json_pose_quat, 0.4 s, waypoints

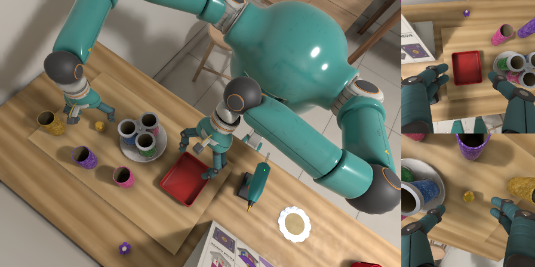R 557 -357 108, 1 1 -100, 53 -85 0, 84, tips 0 -51 146, 12 50 147, -12 50 147. L 499 -23 204, 41 -5 -91, -13 -99 0, 73, tips 0 46 145, 12 -44 147, -12 -44 147. Base. Camera 671 33 812, -36 -14 -92, -60 79 12
{"right": {"position": [0.557, -0.357, 0.108], "rotation": [0.002, -0.961, -0.275, -0.008], "gripper": 0.084, "thumb": [0.000, -0.051, 0.146], "index": [0.012, 0.050, 0.147], "middle": [-0.012, 0.050, 0.147]}, "left": {"position": [0.499, -0.023, 0.204], "rotation": [0.014, 0.975, -0.061, 0.211], "gripper": 0.073, "thumb": [0.000, 0.046, 0.145], "index": [0.012, -0.044, 0.147], "middle": [-0.012, -0.044, 0.147]}, "base": [0.000, 0.000, 0.000]}

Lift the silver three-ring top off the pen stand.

{"right": {"position": [0.536, -0.303, 0.166], "rotation": [0.002, -0.961, -0.275, -0.007], "gripper": 0.112, "thumb": [0.000, -0.065, 0.145], "index": [0.012, 0.064, 0.147], "middle": [-0.012, 0.064, 0.147]}, "left": {"position": [0.498, -0.022, 0.205], "rotation": [0.014, 0.976, -0.063, 0.206], "gripper": 0.074, "index": [0.012, -0.045, 0.147], "middle": [-0.012, -0.045, 0.147]}, "base": [0.000, 0.001, 0.000]}
